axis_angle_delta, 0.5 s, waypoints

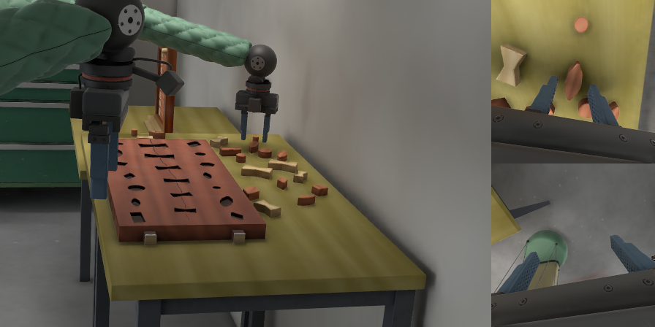R 493 -464 234, 0 0 -100, 0 -100 0, 110. L 774 660 6, 0 0 -100, 97 -23 0, 48. Base. Camera 605 -1499 568, 7 96 -28, 100 -5 8

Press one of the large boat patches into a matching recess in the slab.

right position: 0.0 0.0 0.0
left position: 0.1 0.0 -1.8; rotation: 0.23 -0.94 -0.24 0.1
base: 0.0 0.0 0.0
